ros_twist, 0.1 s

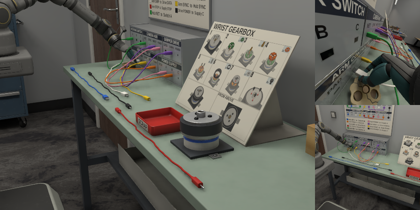R 642 23 839, 52 -1 -85, 0 -100 1, 6, tips 16 25 104, 13 49 106, 6 38 53. Base. Camera 22 -1840 1224, 35 89 -30, 93 -37 -4

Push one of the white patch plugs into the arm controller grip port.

twist: {linear: {x: 0.000, y: 0.000, z: 0.000}, angular: {x: 0.00, y: 0.00, z: 0.00}}
gripper: {position: 0.000}
thumb: {thumb_x: 0.000, thumb_y: 0.000, thumb_z: 0.000}
index: {index_x: 0.000, index_y: 0.000, index_z: 0.000}
middle: {middle_x: 0.000, middle_y: 0.000, middle_z: 0.000}
cmd_vel: {linear: {x: 0.000, y: 0.000}, angular: {z: 0.00}}
